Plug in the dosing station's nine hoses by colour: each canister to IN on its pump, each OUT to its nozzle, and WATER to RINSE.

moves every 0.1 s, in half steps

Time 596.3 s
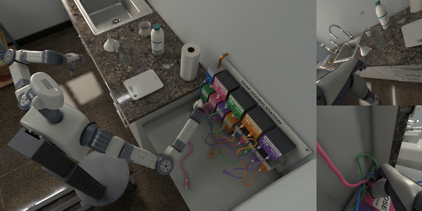C560 R562834430572564526451520585000t519539624i517549624m507543567r491540560l479540554e493808335 L367777472500600500454500411096t515512623i521394624m504394625r487393622l472396602e282757476

R527490508m500500497r500501498l500500498
hold
Rm500501498r499501498l500501499
Rr499501499
Rl500501499
Rm500501499r500501499l500501499
Rr500501499
Rm500501499
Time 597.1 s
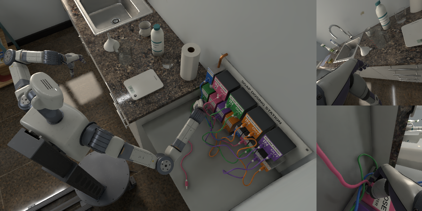C560 R562834431572564526451520585000t520539624i518548624m507544563r490542556l478541551e494808336 L367777472500600500454500411096t515512623i521394624m504394625r487393622l472396602e282757476

R529494510r500502499
R533496511
R533496511
hold
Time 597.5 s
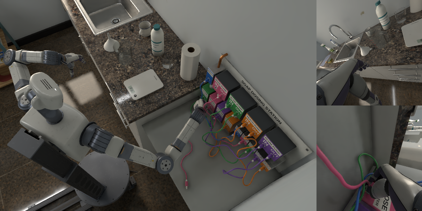C560 R563834431572564526451520585000t520539624i518548624m507545562r490543556l478541551e494808337 L367777472500600500454500411096t515512623i521394624m504394625r487393622l472396602e282757476

hold
hold
hold
hold
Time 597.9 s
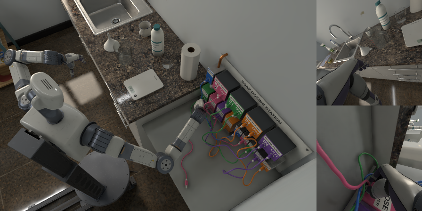C560 R564834431572564526451520585000t520539624i518548624m507545562r490543556l478541551e494808337 L367777472500600500454500411096t515512623i521394624m504394625r487393622l472396602e282757476

R513488501
R501486496
R495488493i502486494
R493490493
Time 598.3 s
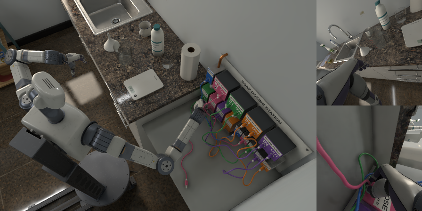C560 R563834431573563526452520585000t519542623i518549625m507545562r490543556l478541551e493808335 L368777473500600500454500411096t515512623i521394624m504394625r487393622l472396602e282757476

R491490495
Ri502485493
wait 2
R497496497
hold
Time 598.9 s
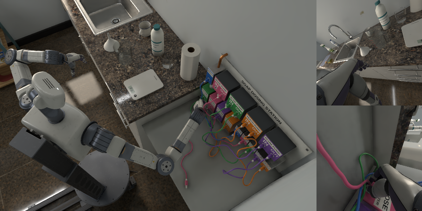C560 R563834430573563526452520586000t518542623i517548624m507545562r490543556l478541551e493808334 L368777473500600500454500411096t515512623i521394624m504394625r487393622l472396602e282757476

hold
hold
R496492499t499512495i502488494m500500501r500500501
R493490499t499502498i501498498m500499504r500498504l501499502
R491488498t498490501i499513501m500499509r500496505l501498505
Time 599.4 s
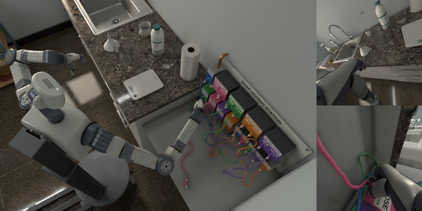C560 R563834430573563526452520586000t517542623i517549624m507544565r490542558l479541552e493808334 L368777473500600500454500411096t515512623i521394624m504394625r487393622l472396602e282757476

Rt498483501i498519501m499501508r500498508l501498508
Rt497482501i497521501m499500507r500499506
Rt499489500i498516500m500500504r500500504
Rt500497500i498511500m500500503r500500502l500500502
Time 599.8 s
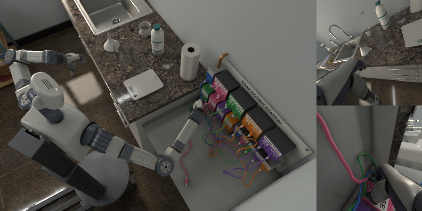C560 R562833430573563526452520585018t515524624i515570625m506544573r490540565l479539559e493808334 L368777473500600500454500411096t515512623i521394624m504394625r487393622l472396602e282757476

Ri499507500m500500502
R494494497r500500501
R482480490499500501500i499501500m500499500
R472466475i499500500
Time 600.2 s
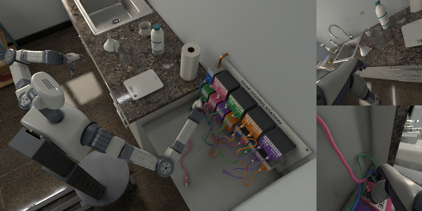C560 R560831429573563526452521585018t515525624i515573625m506544574r490540566l479539560e493807332 L368777473500600500454500411096t515512623i521394624m504394625r487393622l472396602e282757476

R465460452499500504500i500499500
R457458437497502506500i500498500
R450456433i500497501e482484430
R443456438
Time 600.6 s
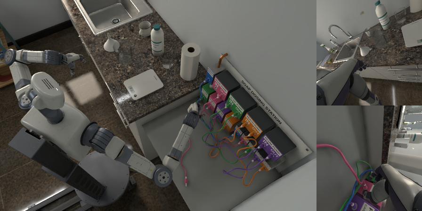C560 R552823418572565525452520585017t515525624i515572625m506543574r490540566l479539560e491803319 L368777473500600500454500411096t515512623i521394624m504394625r487393622l472396602e282757476

R436464443i500497500
R429470447499502501500
R428470452500508503500
R434466451502520504500i500499500
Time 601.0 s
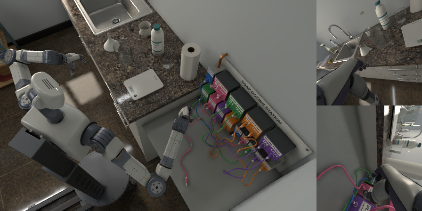C560 R536815406572566523455519587016t515525624i515569625m506543574r490540566l479539560e483805309 L368777473500600500454500411096t515512623i521394624m504394625r487393622l472396602e282757476

R452460446502536507500
R478460440503550505500
R503468433502556504500
R521480428501558501500
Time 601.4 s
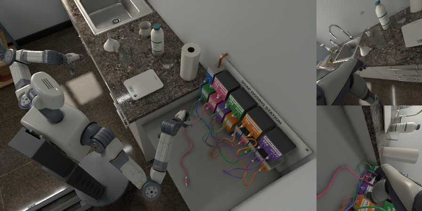C560 R532808393573568499486516598016t515525624i515569625m506543574r490540566l479539560e478809305 L368777473500600500454500411096t515512623i521394624m504394625r487393622l472396602e282757476

R532488422500558500500
R535494419501556499500
R535498416501556499500
R532504416501554496500
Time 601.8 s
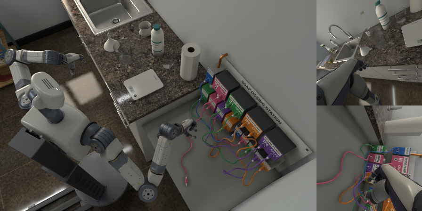C560 R539807375568568472525515596016t515525624i515569625m506543574r490540566l479539560e474812304 L368777473500600500454500411096t515512623i521394624m504394625r487393622l472396602e282757476

R532506413500552494500
R526510414500552494500
R522512412501552496500
R516514413501552496500
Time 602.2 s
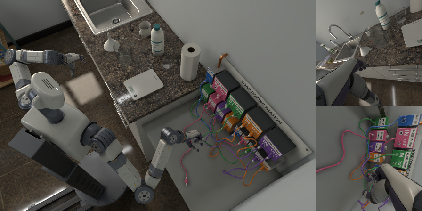C560 R543809356556566450558512581016t515525624i515569625m506543574r490540566l479539560e469816303 L368777473500600500454500411096t515512623i521394624m504394625r487393622l472396602e282757476

R512518412500552494500
R506520412500552494500
R498524412501552493500
R491528414502550491500
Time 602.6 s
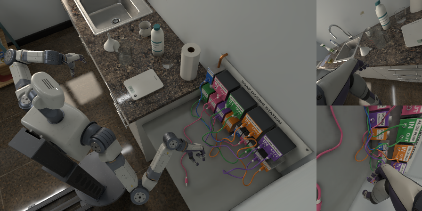C560 R543813338537565433583508555016t515525624i515569625m506543574r490540566l479539560e463820302 L368777473500600500454500411096t515512623i521394624m504394625r487393622l472396602e282757476

R483530417501550490500
R474536421502550491500
R468542428502548491500
R467550441502540491500
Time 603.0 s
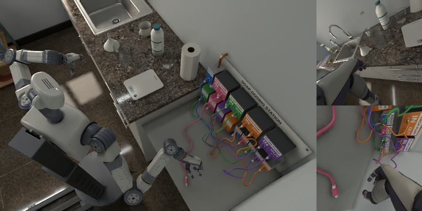C560 R536821322517564425597502523016t515525624i515569625m506543574r490540566l479539560e454825302 L368777473500600500454500411096t515512623i521394624m504394625r487393622l472396602e282757476

R478558467500524494500
R491554486500510497500
R498532496
R500510500
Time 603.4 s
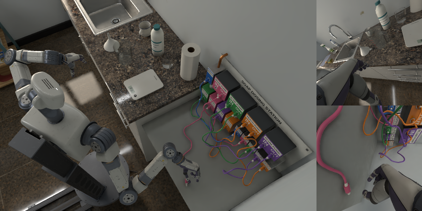C560 R534829318512564424599500516016t515525624i515569625m506543574r490540566l479539560e446829303 L368777473500600500454500411096t515512623i521394624m504394625r487393622l472396602e282757476

hold
hold
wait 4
R489508506500508500500e504502504
R477516514500516500500
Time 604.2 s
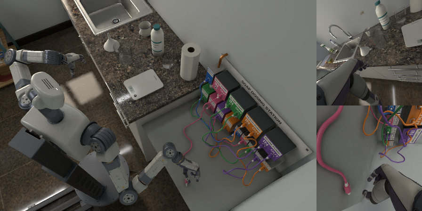C560 R533830319511564424599500514016t515525624i515569625m506543574r490540566l479539560e446829303 L368777473500600500454500411096t515512623i521394624m504394625r487393622l472396602e282757476

R470520522501522501500
R467524522501524501500
R478532515501520501500
R489538506500514500500
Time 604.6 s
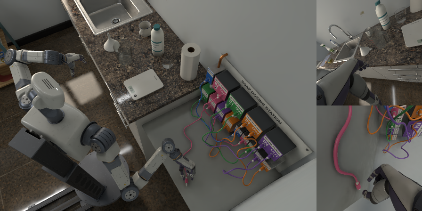C560 R527835323500565424600500500016t515525624i515569625m506543574r490540566l479539560e447832308 L368777473500600500454500411096t515512623i521394624m504394625r487393622l472396602e282757476

R496536502
R495532503
R495522503
R496514502
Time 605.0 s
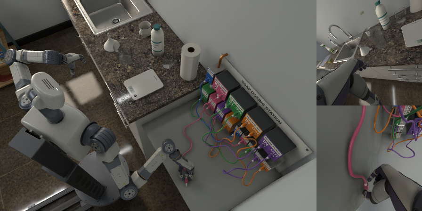C560 R526841324497565424600500497016t515525624i515569625m506543574r490540566l479539560e444834310 L368777473500600500454500411096t515512623i521394624m504394625r487393622l472396602e282757476

R500506500
hold
hold
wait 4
R499502501t500504500i500495500
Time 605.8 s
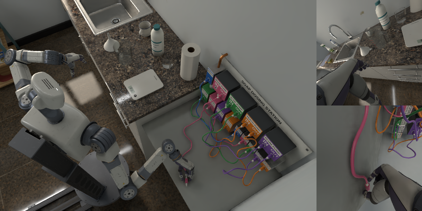C560 R526842324497565424600500497016t515525624i515569625m506543574r490540566l479539560e444834310 L368777473500600500454500411096t515512623i521394624m504394625r487393622l472396602e282757476

R499504501
Rt500504500i500494500
Rt501504500i501493500
Rt501504500
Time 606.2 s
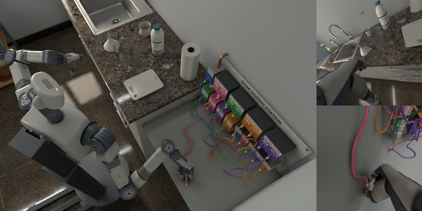C560 R526842324498565424600500497010t514529624i515565626m506543574r490540566l479539560e444834310 L368777473500600500454500411096t515512623i521394624m504394625r487393622l472396602e282757476

Ri501492499
Rt500504500i501491499
Rt500504500i501492499
Rt500504500
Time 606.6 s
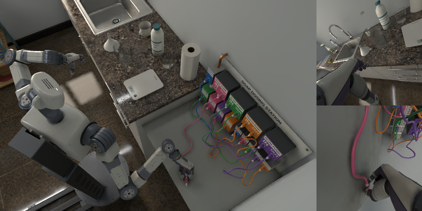C560 R526842324498565424600499497005t515532624i515561627m506543574r490540566l479539560e444834310 L368777473500600500454500411096t515512623i521394624m504394625r487393622l472396602e282757476

R499500499t501508498i502488496m500500499r500500499l500500499
R500474503500498503500t502517494i504479492m500500497r500500497l500500497
R504446514502492504500t503525489i505473487e532486497
R515434546500472508500t502518493i503481492m500500497r500500497l501500497
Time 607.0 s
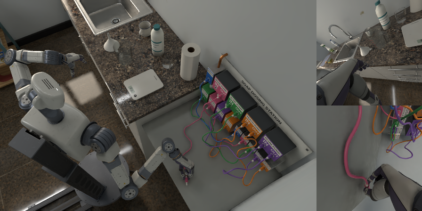C560 R526837325499565424600501499002t515533624i517558626m506543572r490540564l479539558e447833309 L368777473500600500454500411096t515512623i521394624m504394625r487393622l472396602e282757476

R523442577501454514500t501510497i501488496m500500497r500500497l501501497
R527444596502444515500t501511497i501489496m500500497
R524444602504442514500t502513496i502488496m500500497r500500497l500500498
R520440607506440514500t502516495i502485494m500500497r500500497l500500498
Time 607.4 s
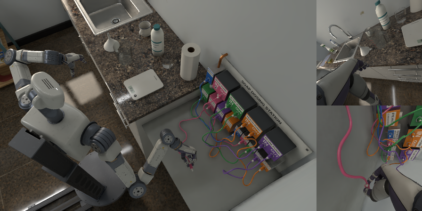C560 R532825343519567428593510534003t515532624i516558626m506544568r490540560l479540555e458829312 L368777473500600500454500411096t515512623i521394624m504394625r487393622l472396602e282757476

R516436608508440512500t502519494i503483493m500500497l500500498e568474529
R510432608509440511500t503521493i504480492m500500497r500501498l500501498e568472532
R505432609509440508500t503523491i504478491m500500497l500501498
R503432607510440507500t503525490i503476489r499501498
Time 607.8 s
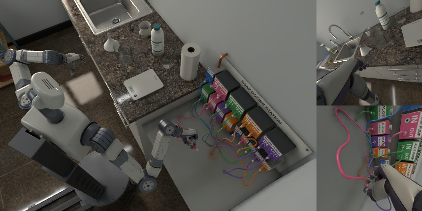C560 R536812365541572444570514570002t515533624i520558626m506544565r491541558l479541552e473823318 L368777473500600500454500411096t515512623i521394624m504394625r487393622l472396602e282757476

R502432606512440505500i501475488m500501498r499501499l500501499
R497432605513440504500t505524490
R496434601513440501500m500501499r500502499
R497438596513440501500
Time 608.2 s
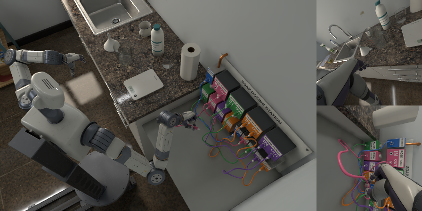C560 R536798387558576471535509593003t514534624i516558626m506545563r490542557l478541551e484817327 L368777473500600500454500411096t515512623i521394624m504394625r487393622l472396602e282757476

R498442592511440499500
R500450584511440497500
R503460578511438494500
R509474567511440494500
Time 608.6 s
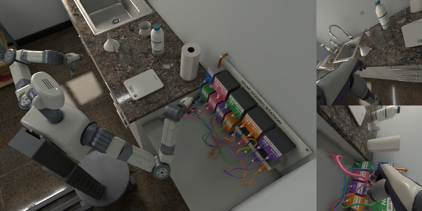C560 R537788406566575502493503600003t515534624i516558626m506545563r490543556l478542551e491810332 L368777473500600500454500411096t515512623i521394624m504394625r487393622l472396602e282757476

R518486561511440491500
R535502560508444488500e510494525
R552512562505452488500e513488533
R572512575504470493500e525472550
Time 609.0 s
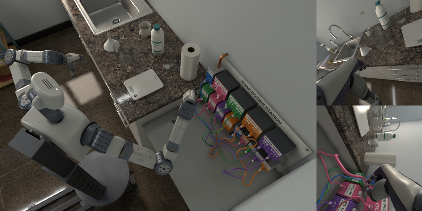C560 R542786418565571529459500591003t515534624i516558626m506545563r490543556l478542551e494808337 L368777473500600500454500411096t515512623i521394624m504394625r487393622l472396602e282757476

R584506583503488497500e531460565
R582502573e528460568
R567500554
R541500529
